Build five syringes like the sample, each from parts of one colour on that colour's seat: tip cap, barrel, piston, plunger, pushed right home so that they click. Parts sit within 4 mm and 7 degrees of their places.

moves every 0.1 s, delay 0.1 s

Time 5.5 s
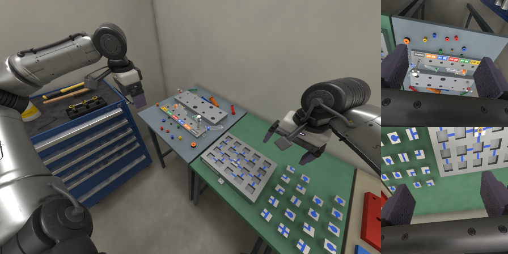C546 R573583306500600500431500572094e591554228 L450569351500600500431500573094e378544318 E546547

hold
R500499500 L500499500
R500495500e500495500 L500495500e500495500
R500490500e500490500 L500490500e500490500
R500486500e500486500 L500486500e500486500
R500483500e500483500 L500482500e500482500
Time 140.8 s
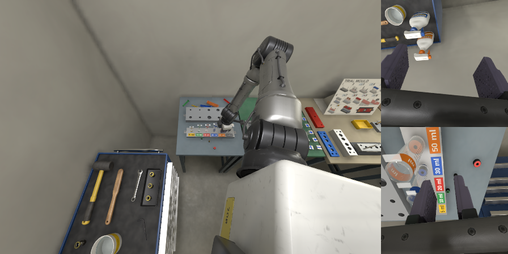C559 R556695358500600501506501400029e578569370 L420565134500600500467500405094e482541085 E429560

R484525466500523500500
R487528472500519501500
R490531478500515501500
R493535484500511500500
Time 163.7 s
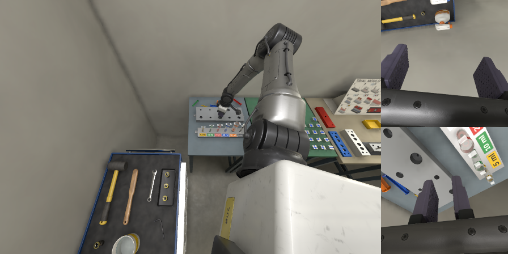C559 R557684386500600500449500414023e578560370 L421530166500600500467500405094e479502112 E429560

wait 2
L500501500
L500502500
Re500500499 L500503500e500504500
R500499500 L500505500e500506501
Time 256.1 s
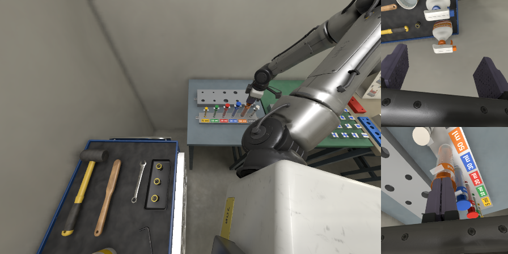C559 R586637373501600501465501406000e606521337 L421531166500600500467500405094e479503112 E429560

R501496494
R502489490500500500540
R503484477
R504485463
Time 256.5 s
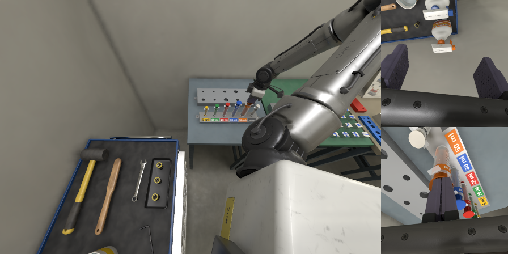C559 R586635371500600500465500406000e607519335 L421530166500600500467500405094e479502112 E429560

R504488455
R504491456
R503496466e490484492
R502501479e491491501
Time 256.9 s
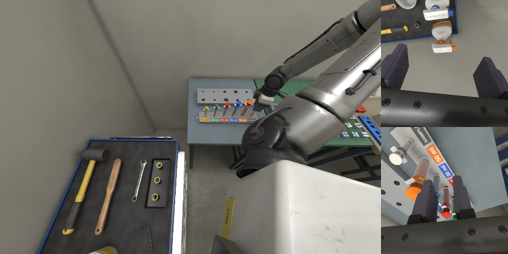C559 R588629354500600500465501406030e605508326 L421530166500600500467500405094e479502112 E429560

R500502491e495497503
R500501497e499500501
hold
hold
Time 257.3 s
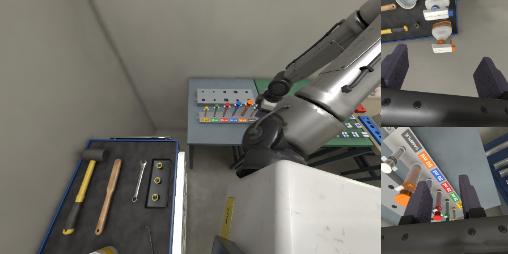C559 R588630348500600500465500406040e602506326 L421530166500600500467500405094e479502112 E429560

hold
hold
hold
hold
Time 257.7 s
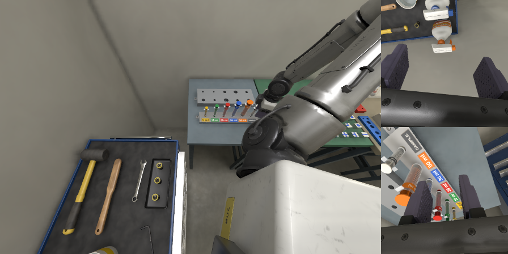C559 R588630348500600500465500406040e602506326 L421530166500600500467500405094e479502112 E429560

hold
hold
hold
hold
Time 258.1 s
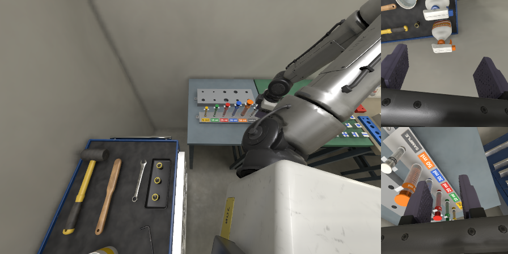C559 R588630348500600500465500406040e602506326 L421530166500600500467500405094e479502112 E429560

hold
hold
hold
hold
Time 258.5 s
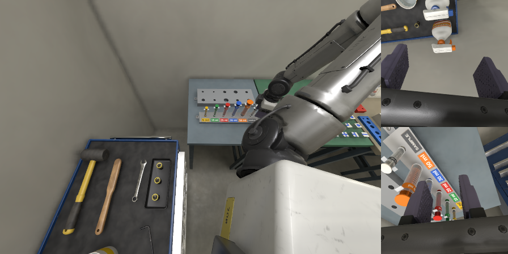C559 R588630348500600500465500406040e602506326 L421530166500600500467500405094e479502112 E429560

hold
hold
hold
hold
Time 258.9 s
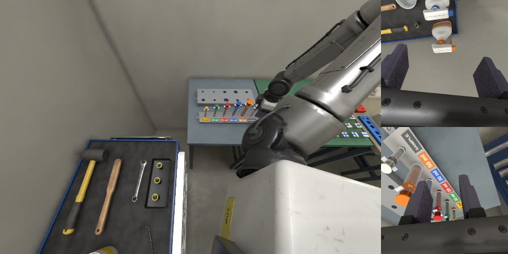C559 R588630348500600500465500406040e602506326 L421530166500600500467500405094e479502112 E429560

done
